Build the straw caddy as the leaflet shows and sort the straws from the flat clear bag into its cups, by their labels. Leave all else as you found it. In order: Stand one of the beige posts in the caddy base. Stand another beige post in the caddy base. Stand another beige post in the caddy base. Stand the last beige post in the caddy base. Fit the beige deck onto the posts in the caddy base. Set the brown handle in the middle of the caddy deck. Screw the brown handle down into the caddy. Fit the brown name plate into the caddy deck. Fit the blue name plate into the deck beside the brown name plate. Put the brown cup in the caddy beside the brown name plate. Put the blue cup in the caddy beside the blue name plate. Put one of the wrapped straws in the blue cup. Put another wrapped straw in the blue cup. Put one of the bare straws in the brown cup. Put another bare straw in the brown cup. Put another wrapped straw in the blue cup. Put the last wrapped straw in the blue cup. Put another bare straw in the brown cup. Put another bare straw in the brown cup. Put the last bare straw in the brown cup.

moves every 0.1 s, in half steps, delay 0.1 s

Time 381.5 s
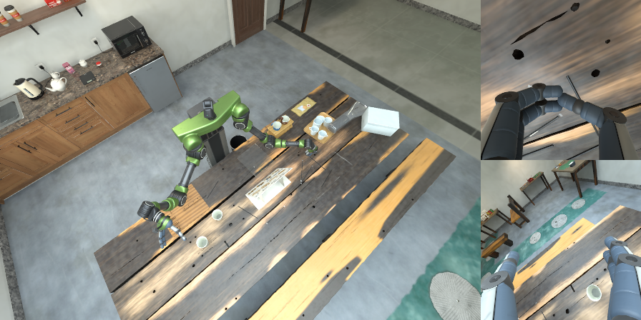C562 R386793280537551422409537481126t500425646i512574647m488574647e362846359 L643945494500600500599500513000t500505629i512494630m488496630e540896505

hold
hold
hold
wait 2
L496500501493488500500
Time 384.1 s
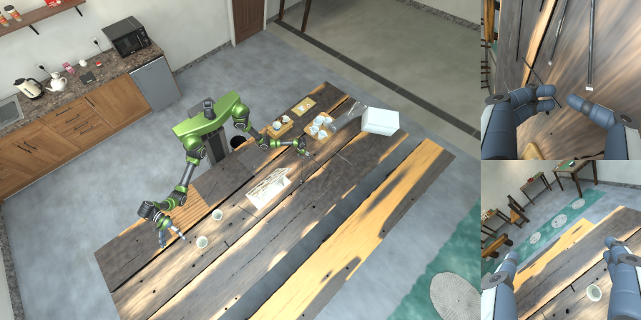C562 R386793281537551422409537481126t500425646i512574647m488574647e362846359 L633949485557576469425564519014t500516629i512485631m488485631e529905510

L485498489472394533500
L483498487470394534500
L483496487472392536500
L483498487472392536500
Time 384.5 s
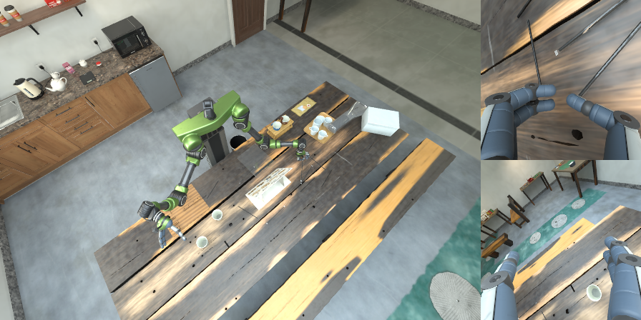C562 R386793280537551422409537481126t500425646i512574647m488574647e362846359 L631949483555583491421548462014t500516629i512485631m488485631e529905508

L482496489473394537500
L481496487474394539500
L481494487472396540500
L479494488474396542500
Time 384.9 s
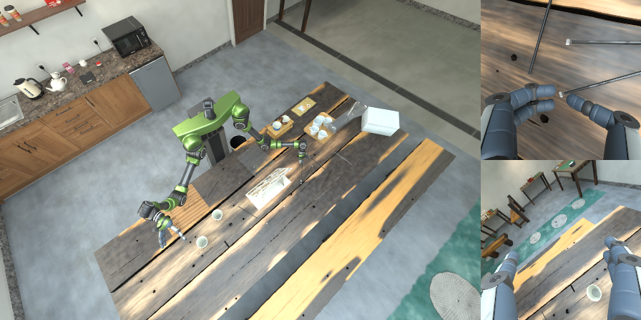C562 R386793280537551422409537481126t500425646i512574647m488574647e362846359 L627949482537593506450525417014t500516629i512485631m488485631e531904507

L477496489474398542500
L479496491474408539500
L481496491476420535500
L485494493482440526500
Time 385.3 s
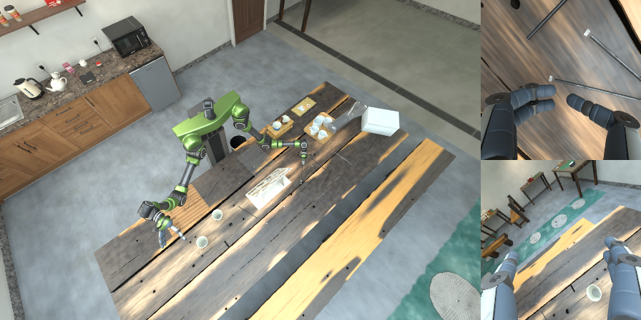C562 R386793280537551422409537481126t500425646i512574647m488574647e362846359 L623948479511599506498506400014t500516629i512485631m488485631e533902507

L489496495487460519500
L495496496493478510500
L497498500
hold
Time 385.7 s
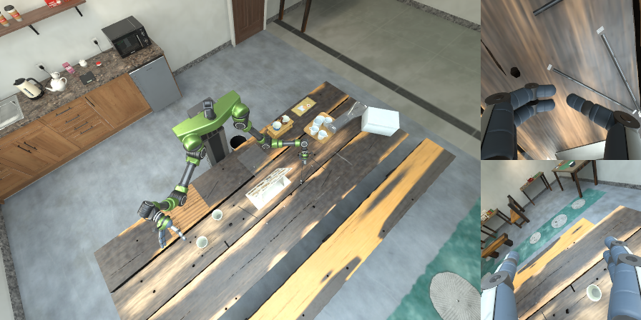C562 R386793281537551422409537481126t500425646i512574647m488574647e362846359 L622948478500600500521500402014t500516629i512485631m488485631e533902508

hold
L500500503
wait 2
L510514503
L519530506
L529550506
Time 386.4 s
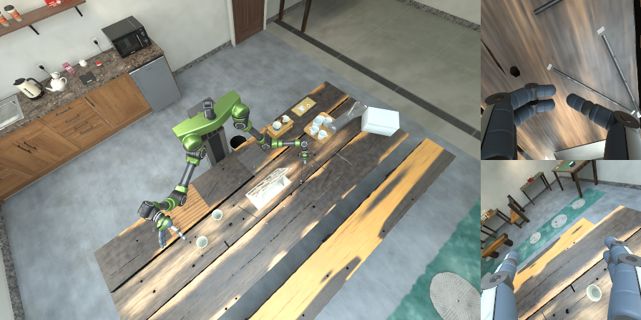C562 R386793281537551422409537481126t500425646i512574647m488574647e362846359 L622948478500600500522500402014t500516629i512485631m488485631e533902508

L530560508
L522560506
L512550503
L504536502
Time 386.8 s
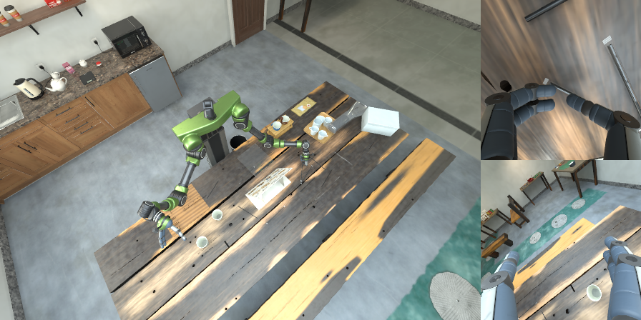C562 R386793280537551422409537481126t500425646i512574647m488574647e362846359 L626957479499600500521500402014t500516629i512485631m488485631e537899508

L501522502
hold
hold
hold
